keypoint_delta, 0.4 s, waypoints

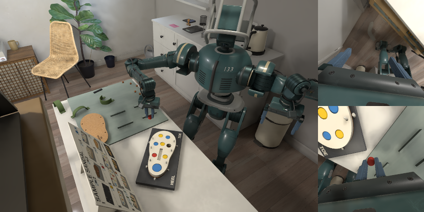R -67 774 862, -1 100 0, -98 -1 18, 21. L 489 624 619, 0 100 0, -83 0 55, 110. Base. Camera 876, -1 63 77, 100 2 0

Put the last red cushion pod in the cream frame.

R575506371497500498506501497 L500500500 B500500500
